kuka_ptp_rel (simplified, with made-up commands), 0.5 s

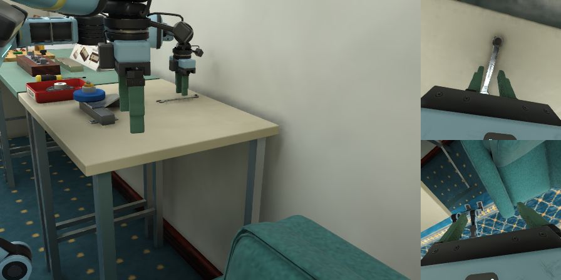R joints 21 117 21 118 118 -86 35, 393 -392 186, 0 0 -100, 0 -100 0, 110. L joints 121 29 -93 38 -88 89 -156, 684 365 31, -1 1 -100, 25 -97 -1, 32. Torso joints 365. Base. Camera 304 -1033 380, 31 88 -35, 95 -32 3

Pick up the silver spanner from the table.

R: PTP_REL {A1 -0.06, A2 0.06, A3 0.03, A4 -0.02, A5 0.03, A6 0.04, A7 0.01}
L: PTP_REL {A1 -1.69, A2 -0.20, A3 -0.06, A4 -0.39, A5 -0.19, A6 -1.65, A7 -0.13}
L: GRIP(0.0)
